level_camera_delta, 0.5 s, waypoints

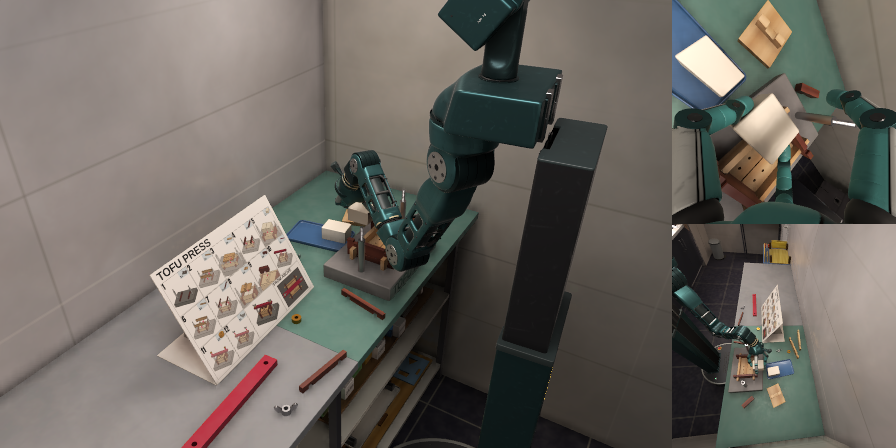R 81 836 1475, 33 76 56, 94 -31 -13, 87, tips 0 -48 152, 54 31 153, -39 22 152. Base. Camera 1001, 0 53 85, 100 1 0

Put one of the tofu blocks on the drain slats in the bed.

R577495463500504500485t500507499i500500500m509495498
